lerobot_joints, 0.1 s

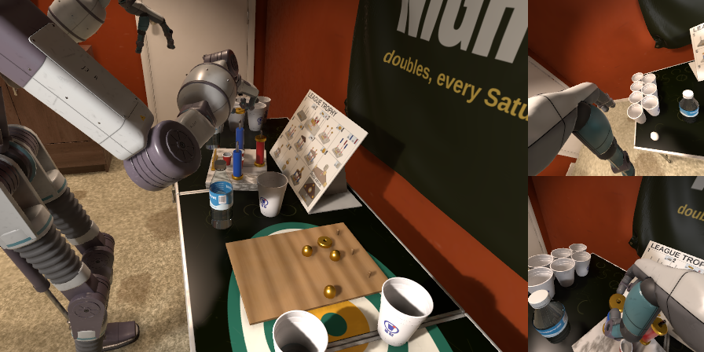R joints 46 7 -63 95 19 -66 59, 588 279 197, -8 34 -94, 95 30 2, 19, tips 25 30 133, 26 84 135, 9 55 81. L joints -20 33 53 139 41 -94 22, 314 581 374, 2 2 -100, -87 -50 -3, 119, tips 21 14 152, 30 -130 154, 6 -130 154. Torso joints 566. Base. Camera 333 -846 624, 26 81 -52, 96 -28 5
{"right_j1.pos": 45.6, "right_j2.pos": 7.5, "right_j3.pos": -63.4, "right_j4.pos": 94.7, "right_j5.pos": 19.3, "right_j6.pos": -66.0, "right_j7.pos": 58.6, "right_grip.pos": 16, "right_thumb_x.pos": 25.0, "right_thumb_y.pos": 30.0, "right_thumb_z.pos": 133.2, "right_index_x.pos": 25.7, "right_index_y.pos": 84.5, "right_index_z.pos": 135.1, "right_middle_x.pos": 8.7, "right_middle_y.pos": 54.9, "right_middle_z.pos": 80.8, "left_j1.pos": -20.3, "left_j2.pos": 33.3, "left_j3.pos": 53.1, "left_j4.pos": 139.4, "left_j5.pos": 41.2, "left_j6.pos": -94.5, "left_j7.pos": 21.5, "left_grip.pos": 100, "left_thumb_x.pos": 21.4, "left_thumb_y.pos": 13.5, "left_thumb_z.pos": 151.9, "left_index_x.pos": 29.9, "left_index_y.pos": -129.6, "left_index_z.pos": 153.6, "left_middle_x.pos": 5.8, "left_middle_y.pos": -130.1, "left_middle_z.pos": 154.5, "t1.pos": 566.2, "forward.pos": 0.0, "left.pos": 0.0, "turn_left.pos": 0.0}

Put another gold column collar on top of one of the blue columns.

{"right_j1.pos": 44.6, "right_j2.pos": 7.5, "right_j3.pos": -63.7, "right_j4.pos": 93.6, "right_j5.pos": 18.4, "right_j6.pos": -64.3, "right_j7.pos": 58.4, "right_grip.pos": 14, "right_thumb_x.pos": 24.9, "right_thumb_y.pos": 31.3, "right_thumb_z.pos": 132.3, "right_index_x.pos": 26.4, "right_index_y.pos": 80.1, "right_index_z.pos": 133.5, "right_middle_x.pos": 8.7, "right_middle_y.pos": 54.9, "right_middle_z.pos": 81.0, "left_j1.pos": -20.3, "left_j2.pos": 33.3, "left_j3.pos": 53.1, "left_j4.pos": 139.4, "left_j5.pos": 41.2, "left_j6.pos": -94.5, "left_j7.pos": 21.5, "left_grip.pos": 100, "left_thumb_x.pos": 21.4, "left_thumb_y.pos": 13.5, "left_thumb_z.pos": 151.9, "left_index_x.pos": 29.9, "left_index_y.pos": -129.6, "left_index_z.pos": 153.6, "left_middle_x.pos": 5.8, "left_middle_y.pos": -130.1, "left_middle_z.pos": 154.5, "t1.pos": 566.2, "forward.pos": 0.0, "left.pos": 0.0, "turn_left.pos": 0.0}
